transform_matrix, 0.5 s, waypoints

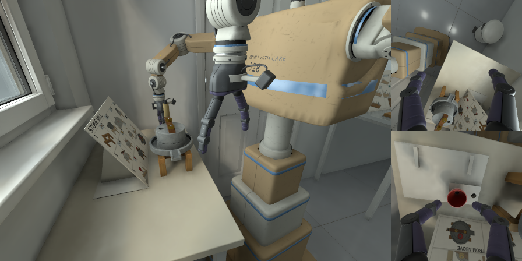R 365 -445 90, 0 0 -100, 3 100 0, 61, tips 0 -39 146, 0 39 147. L 369 160 297, 0 0 -100, 95 30 0, 126, tips 0 73 146, 0 -72 147. Base. Camera 574 448 469, -38 -83 -42, -90 43 -3
right matrix: -1.000 0.031 0.001 0.365 0.031 1.000 -0.003 -0.445 -0.001 -0.003 -1.000 0.090; gripper: 0.061; thumb: 0.000 -0.039 0.146; index: 0.000 0.039 0.147
left matrix: -0.301 0.954 -0.003 0.369 0.954 0.301 0.000 0.160 0.001 -0.002 -1.000 0.297; gripper: 0.126; thumb: 0.000 0.073 0.146; index: 0.000 -0.072 0.147
base: 0.000 0.000 0.000

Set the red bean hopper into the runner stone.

right matrix: -0.999 0.032 0.002 0.363 0.032 0.999 -0.001 -0.445 -0.002 -0.001 -1.000 0.059; gripper: 0.062
left matrix: -0.314 0.949 0.000 0.369 0.949 0.314 0.000 0.160 0.000 0.000 -1.000 0.297; thumb: 0.000 0.074 0.146; index: 0.000 -0.073 0.147
